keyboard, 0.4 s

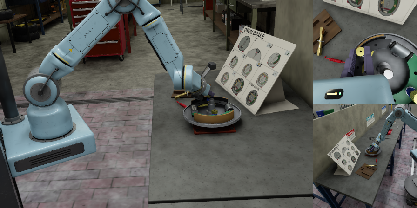R 177 486 1168, 57 59 58, 72 -1 -69, 20. Base. Camera 580, -3 40 91, 100 7 0

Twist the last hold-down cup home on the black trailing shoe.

> f6 x20
